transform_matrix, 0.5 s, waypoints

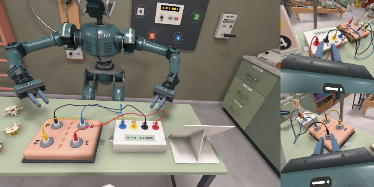R 601 -165 139, 57 73 -39, 79 -62 0, 23. L 582 360 127, 75 -53 -39, -58 -82 0, 23. Base. Camera 1152 221 564, -84 8 -53, 4 100 9
right matrix: 0.239 0.788 0.568 0.601 0.306 -0.616 0.726 -0.165 0.921 0.000 -0.388 0.139; gripper: 0.023
left matrix: 0.319 -0.578 0.751 0.582 -0.223 -0.816 -0.533 0.360 0.921 0.003 -0.389 0.127; gripper: 0.023
base: 0.000 0.000 0.000

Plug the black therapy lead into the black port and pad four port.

right matrix: 0.240 0.789 0.566 0.593 0.306 -0.614 0.727 -0.177 0.921 -0.002 -0.389 0.156
left matrix: 0.319 -0.579 0.750 0.570 -0.222 -0.815 -0.535 0.369 0.921 0.004 -0.389 0.145
